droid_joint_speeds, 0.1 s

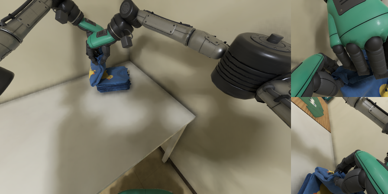R joints 106 0 -84 50 124 -55 -64, 605 191 168, 20 28 -94, -18 95 25, 3, tips 15 39 124, 21 58 126, 4 57 126, -13 51 122, -28 54 109. L joints 101 27 -60 43 92 -83 -59, 704 212 167, 10 10 -99, -34 94 6, 0, tips 16 -45 121, 21 -60 125, 5 -60 124, -12 -56 122, -28 -58 109. Torso joints 167. Base. Head 0 34. Camera 185 0 407, 68 0 -74, 0 -100 0

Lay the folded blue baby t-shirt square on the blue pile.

[-0.02, 0.03, 0.01, -0.05, -0.01, -0.12, -0.08, 1.00, 0.000, 0.000, 0.000, 0.000, 0.000, 0.000, 0.000, 0.000, 0.000, 0.000, 0.000, 0.000, 0.000, 0.000, 0.000, -0.02, -0.09, -0.01, -0.05, -0.03, 0.06, 0.02, 1.00, 0.000, 0.000, 0.000, 0.000, 0.000, 0.000, 0.000, 0.000, 0.000, 0.000, 0.000, 0.000, 0.000, 0.000, 0.000, 0.000, 0.000, 0.000, 0.00, 0.00, 0.00]
